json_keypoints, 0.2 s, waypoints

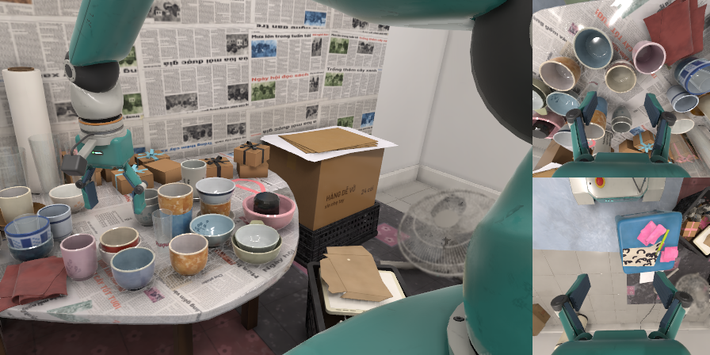R 439 10 666, 0 0 -100, 0 100 0, 96. L -17 757 502, 6 7 -100, -74 67 0, 75. Camera -156 153 803, 56 73 -38, 80 -59 5
{"right": {"points": [438.7, 9.5, 786.0, 438.6, -48.4, 666.0, 438.5, 67.5, 666.1]}, "left": {"points": [-24.0, 749.1, 621.1, -52.5, 789.1, 501.7, 17.9, 725.2, 501.4]}}

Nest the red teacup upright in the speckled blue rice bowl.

{"right": {"points": [438.9, 9.5, 785.9, 438.7, -48.5, 665.9, 438.7, 67.5, 666.0]}, "left": {"points": [-25.3, 747.3, 609.8, -52.1, 789.5, 490.8, 17.7, 724.9, 490.2]}}
